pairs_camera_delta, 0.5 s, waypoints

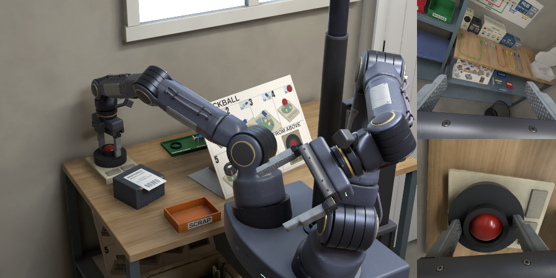R -330 33 2320, 0 89 46, 72 32 -62, 73. L 119 101 1216, -88 47 8, -35 -75 57, 110. Base. Camera 1172, 0 -89 -46

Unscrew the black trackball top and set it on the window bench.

R: position x=+0 y=+0 z=+0 grip=-40 | L: position x=+0 y=+0 z=+0 rotation rx=+0.0 ry=+0.0 rz=+0.1 | base forward=+0 left=+0 turn_left=+0.0
